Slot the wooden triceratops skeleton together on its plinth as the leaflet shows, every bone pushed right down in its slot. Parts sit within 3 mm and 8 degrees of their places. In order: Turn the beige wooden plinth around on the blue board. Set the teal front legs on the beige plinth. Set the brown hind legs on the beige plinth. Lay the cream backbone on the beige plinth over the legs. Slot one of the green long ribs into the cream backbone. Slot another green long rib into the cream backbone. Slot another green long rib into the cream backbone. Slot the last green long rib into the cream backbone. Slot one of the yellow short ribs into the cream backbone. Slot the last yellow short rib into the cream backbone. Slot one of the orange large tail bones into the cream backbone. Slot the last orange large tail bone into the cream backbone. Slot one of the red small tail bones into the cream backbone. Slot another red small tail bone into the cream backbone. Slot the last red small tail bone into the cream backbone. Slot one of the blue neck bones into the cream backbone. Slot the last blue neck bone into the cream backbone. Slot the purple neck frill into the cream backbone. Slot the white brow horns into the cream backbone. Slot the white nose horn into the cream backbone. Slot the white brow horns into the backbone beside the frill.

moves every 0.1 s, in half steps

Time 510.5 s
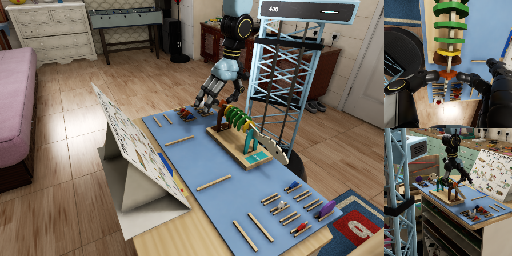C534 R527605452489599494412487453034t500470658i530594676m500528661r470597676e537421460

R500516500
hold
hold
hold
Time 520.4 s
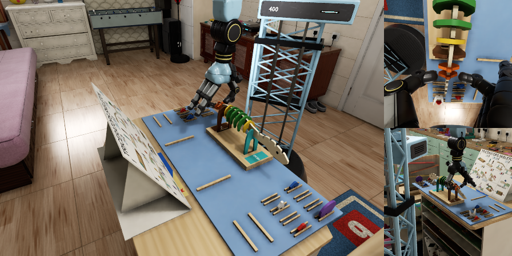C534 R524609456496600497413496451043t500466658i530617663m500532660r470613667e530425463

R500498500t500503500i500507494m500498500r500512490
R499484502t500506500m500495500
R497470508m500495500
R490470527498502499500m500495500
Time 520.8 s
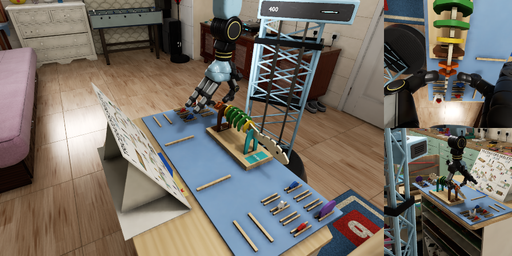C534 R524607457496600497413495451036t500470658i530622660m500529660r470622660e532422464

R480482549498504499500t500501500i500502498m500497499r500502498
R467500576497506498500t500499500i500503497m500499500r500503498
R461510594497508498500t500498500m500499500
R460518603497508498500t500501499i500503497m500496499r500501498
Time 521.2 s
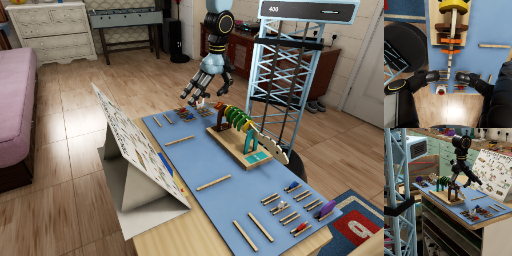C534 R519605470497600496411496454033t500470658i530621661m500526660r470623658e522421478

R458522601498506499500t500501500i500504496m500499500r500502498
R460530603498506499500t500502500i500504496m500498500r500501500
R461536601497506498500i500505496m500501501r500501499
R461542601497506498500e433544618
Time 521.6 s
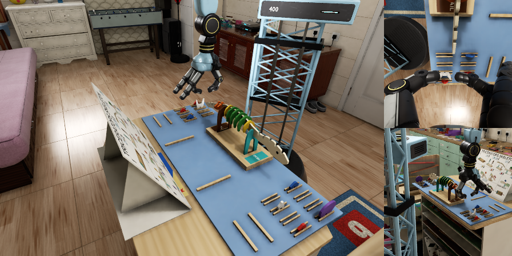C534 R511611491498600494409496458029t500472658i530621661m500524660r470625657e508426499

R460548595497506498500m500501500r500501499
R467556581498506499500
R473560564497506501500
R483560537r500503497
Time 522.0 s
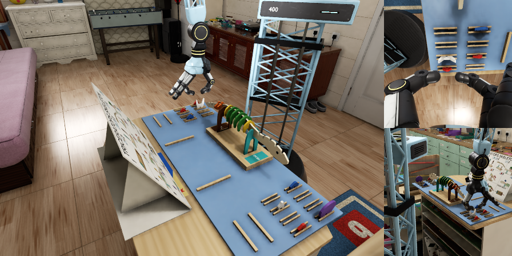C534 R504622507499600492408496462030t500472658i530625657m500525660r470623658e497438519

R491552513
R498532499
R501512498r500503497
hold
